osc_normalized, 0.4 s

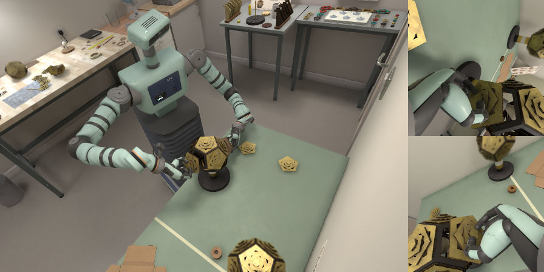R 568 -186 229, -17 88 -44, 82 -12 -56, 8, tips 14 24 90, 15 53 91, 5 37 56. L 528 28 121, 12 -91 39, -38 33 87, 8, tips 14 -24 91, 15 -52 92, 6 -37 57. Base. Camera 1068 -371 927, -60 33 -73, 62 77 -16

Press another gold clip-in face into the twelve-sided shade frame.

[-0.001, -0.002, 0.000, 0.000, 0.000, 0.000, 0.89, 0.000, 0.000, 0.000, 0.000, 0.000, 0.000, 0.000, 0.000, 0.000, -0.003, -0.085, 0.035, -0.086, 0.067, 0.042, 0.89, 0.000, 0.000, 0.000, 0.000, 0.000, 0.000, 0.000, 0.000, 0.000, 0.000, 0.000, 0.000]
